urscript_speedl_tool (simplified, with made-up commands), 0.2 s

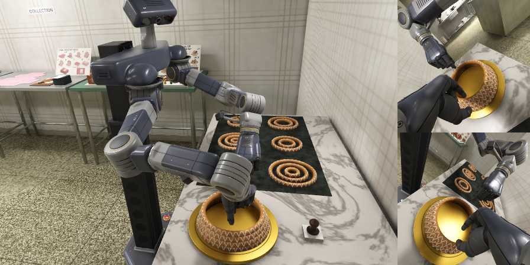R 63 506 542, 0 100 0, 27 0 96, 13, tips 15 27 125, 15 66 125, 7 44 70, -10 40 63, -22 40 56. L 112 505 713, 0 100 0, 27 0 96, 12, tips 16 -28 124, 16 -67 126, 7 -43 70, -10 -41 62, -22 -40 56. Base. Camera 617, -2 43 90, 100 5 0

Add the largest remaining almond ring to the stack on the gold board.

right: speedl(in_tool([-0.110, 0.185, -0.020, 0.00, 0.00, -0.02]), a=5)
right: rq_move(220)
right: set_thumb([0.000, 0.000, 0.000])
right: set_index([0.000, 0.000, 0.000])
right: set_middle([-0.005, 0.000, 0.005])
right: set_ring([0.001, 0.000, 0.006])
right: set_little([-0.003, 0.000, 0.005])
left: speedl(in_tool([-0.100, 0.181, -0.016, 0.00, -0.01, -0.04]), a=5)
left: rq_move(222)
left: set_thumb([0.000, 0.000, 0.000])
left: set_index([-0.005, 0.003, -0.005])
left: set_middle([0.000, 0.001, 0.006])
left: set_ring([0.000, 0.001, 0.007])
left: set_little([-0.001, 0.001, 0.006])
set_base([0.000, 0.000, 0.00])
